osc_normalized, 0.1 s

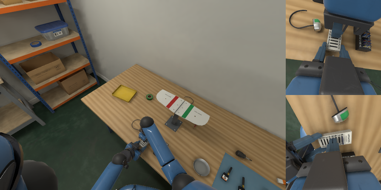R 445 46 40, 1 0 -100, 85 -53 1, 1. L 405 72 22, 66 -40 -64, -52 -85 0, 46. Base. Camera 108 13 872, 66 11 -74, 16 -99 0

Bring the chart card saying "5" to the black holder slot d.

[0.000, 0.000, 0.019, 0.000, 0.000, 0.000, 1.00, 0.000, 0.000, 0.000, 0.000, 0.000, 0.000, 0.24, 0.000, 0.000, 0.000]
